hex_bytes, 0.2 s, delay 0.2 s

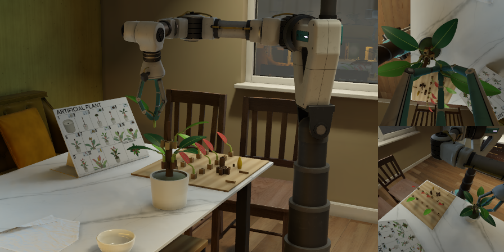R -116 383 1844, 2 98 19, -71 -12 70, 4, tips 0 -8 199, 7 4 199, -8 4 199. Base. Camera 698, 0 22 98, 100 -1 0

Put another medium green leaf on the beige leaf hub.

79C7A18B0800800800FFF800800800800800800800800800800800800
